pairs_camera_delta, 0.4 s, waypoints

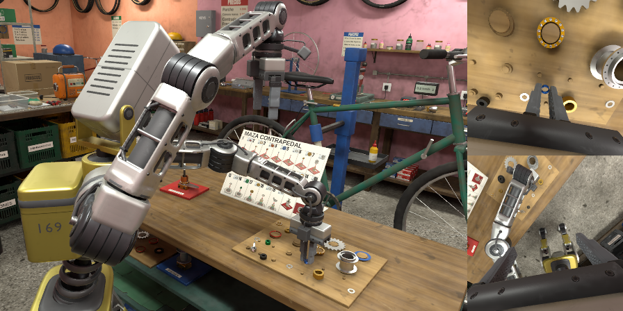R 74 -111 892, -3 95 31, 23 30 -92, 110. L 219 305 1113, -3 95 30, 74 22 -64, 15. Base. Camera 661, 3 -95 -31

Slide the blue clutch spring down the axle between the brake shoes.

R: position x=+0 y=+0 z=+0 | L: position x=-11 y=-106 z=-15 rotation rx=+0.3 ry=+0.4 rz=+0.4 grip=-14 | base forward=+0 left=+0 turn_left=+0.0
